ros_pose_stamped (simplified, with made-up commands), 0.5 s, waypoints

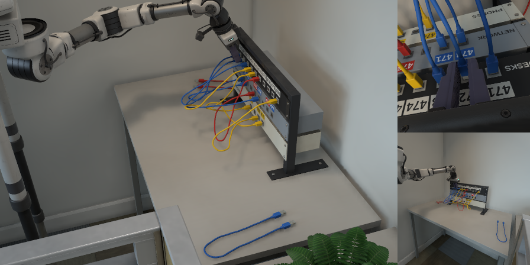R 908 85 247, 36 -2 -93, 4 100 0, 12. Base. Camera 298 -1448 1111, 23 78 -58, 95 -31 -4
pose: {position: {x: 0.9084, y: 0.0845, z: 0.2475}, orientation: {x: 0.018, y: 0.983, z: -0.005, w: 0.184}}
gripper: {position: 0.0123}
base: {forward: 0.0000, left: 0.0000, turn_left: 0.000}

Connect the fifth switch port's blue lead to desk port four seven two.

pose: {position: {x: 0.9236, y: 0.0843, z: 0.2466}, orientation: {x: 0.018, y: 0.981, z: -0.006, w: 0.193}}
gripper: {position: 0.0000}
base: {forward: -0.0002, left: 0.0000, turn_left: 0.000}
